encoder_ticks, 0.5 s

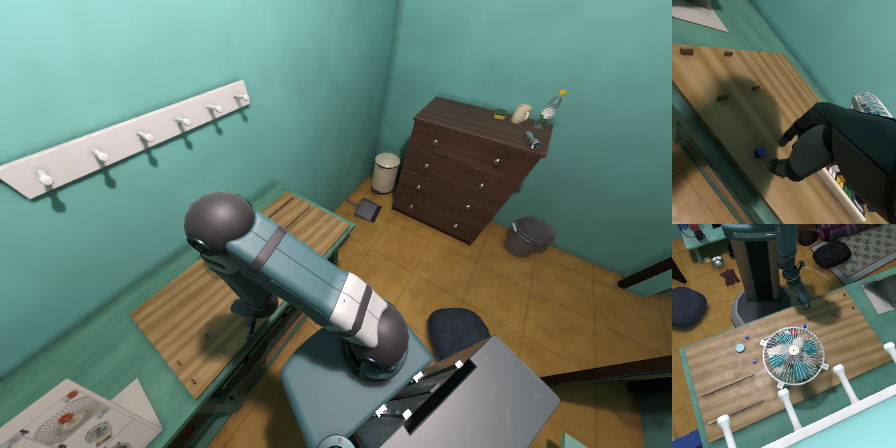R joints -35 47 134 -39 0, 392 252 840, 1 0 -100, 82 58 0, 13, tips 15 27 124, 16 66 125, 6 44 74. Torso joints 718. Base. Camera 5 131 1666, 54 -35 -77, -54 -84 0
1648,2588,3576,1604,2045,13,15,27,124,16,66,125,6,44,74,718,0,0,2048

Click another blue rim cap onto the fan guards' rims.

1624,2644,3550,1574,2047,13,15,27,124,16,66,125,6,44,74,718,0,0,2048
